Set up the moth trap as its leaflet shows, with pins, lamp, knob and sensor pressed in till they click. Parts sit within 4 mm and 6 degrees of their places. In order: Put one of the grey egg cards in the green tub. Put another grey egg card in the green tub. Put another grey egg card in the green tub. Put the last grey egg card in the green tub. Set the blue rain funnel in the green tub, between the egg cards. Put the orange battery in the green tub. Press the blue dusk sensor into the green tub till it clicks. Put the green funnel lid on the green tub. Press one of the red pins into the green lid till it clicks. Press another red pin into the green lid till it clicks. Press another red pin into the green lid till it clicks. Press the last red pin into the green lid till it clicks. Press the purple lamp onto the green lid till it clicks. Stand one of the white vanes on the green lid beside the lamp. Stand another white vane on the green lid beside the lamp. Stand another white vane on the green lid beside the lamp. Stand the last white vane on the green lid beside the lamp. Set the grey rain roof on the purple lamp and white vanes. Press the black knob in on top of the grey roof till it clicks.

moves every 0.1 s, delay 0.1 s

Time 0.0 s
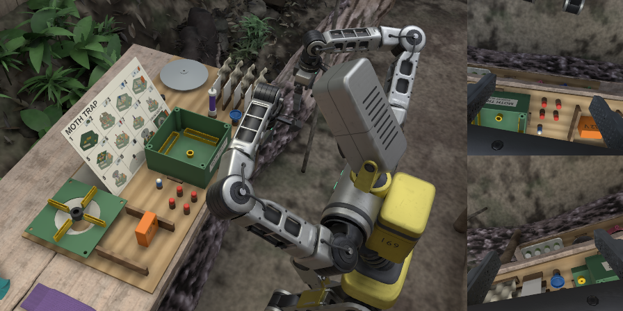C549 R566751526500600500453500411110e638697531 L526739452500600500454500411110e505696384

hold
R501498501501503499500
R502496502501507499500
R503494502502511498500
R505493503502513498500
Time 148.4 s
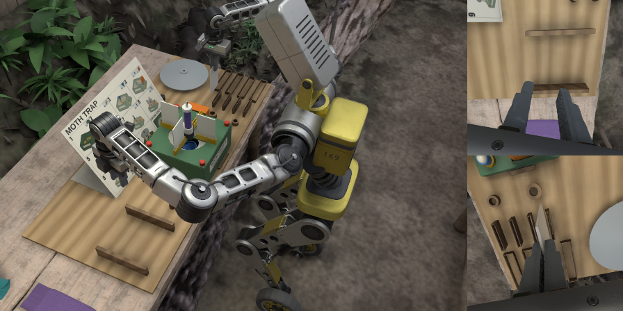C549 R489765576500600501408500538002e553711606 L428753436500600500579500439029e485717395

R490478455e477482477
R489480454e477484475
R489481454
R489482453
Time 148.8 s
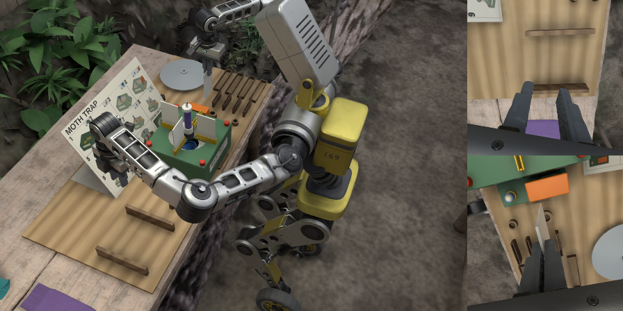C549 R483756557500600501408500539002e542703595 L428753436500600500579500439029e485717395

R490485453
R490491455
R491498460
R493507472
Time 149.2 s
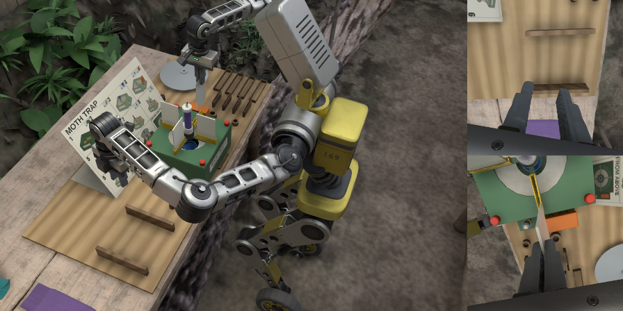C549 R478751537500600501408500539002e532700582 L428753436500600500579500439029e485717395

R496513484
R498510493
hold
hold
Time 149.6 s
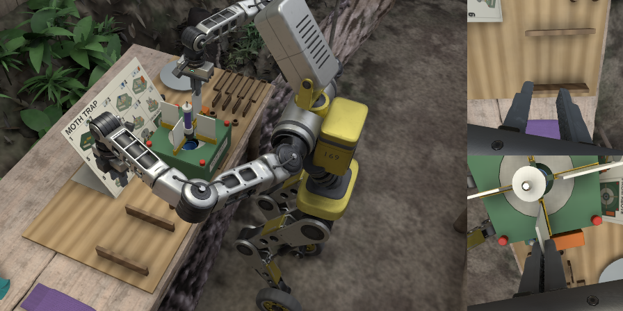C549 R477754530500600500408500539002e529701579 L428753436500600500579500439029e485717395

hold
R500505501
R500511500e500501501
R500514500
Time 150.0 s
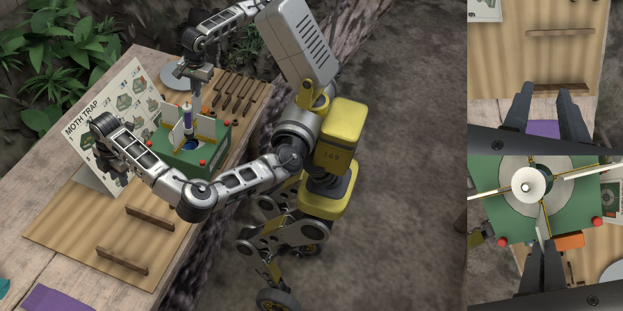C549 R477757531500600500408500539002e529702580 L428753436500600500579500439029e485717395

R500513500
R500514501
R500514500
R500509500
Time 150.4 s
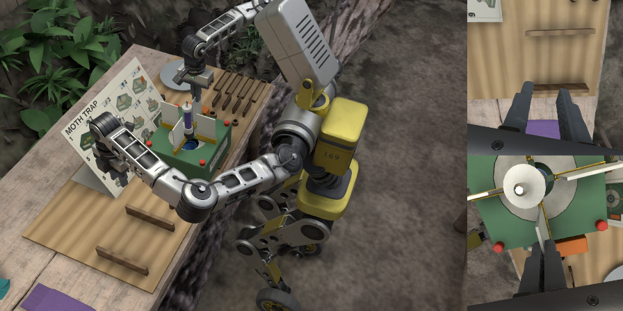C549 R477763531500600500408500539002e528704581 L428753436500600500579500439029e485717395

hold
hold
R500501500500500500512
hold
hold
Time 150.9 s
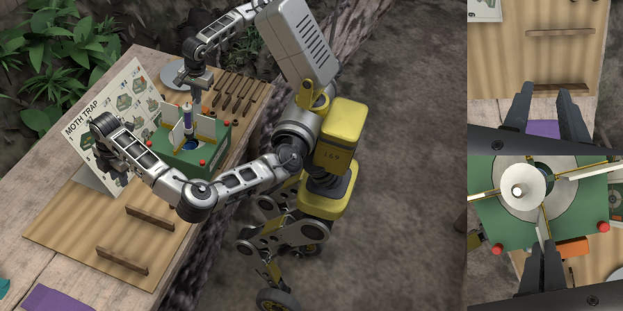C549 R477763531500600500408500539014e528704581 L428753436500600500579500439029e485717395

hold
R500492500
R499477501
R498471507500501500500
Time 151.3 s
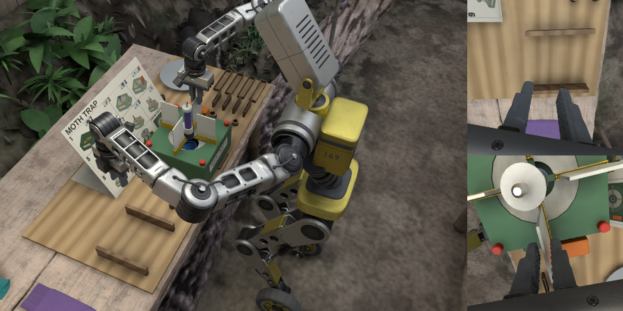C549 R477761531500600500408500539014e529703580 L428753436500600500579500439029e485717395

R496475517500503501500
R492486529500508502500
R490500539500513503500
R489511543500517504500
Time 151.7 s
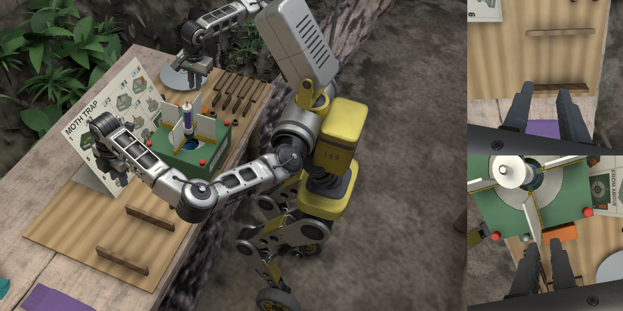C549 R474752540498600500411498546014e533702585 L428753436500600500579500439029e485717395

R488518544500518504500
R488521544499518504509e512508519
R488523544499518505500
R489524544499518505516
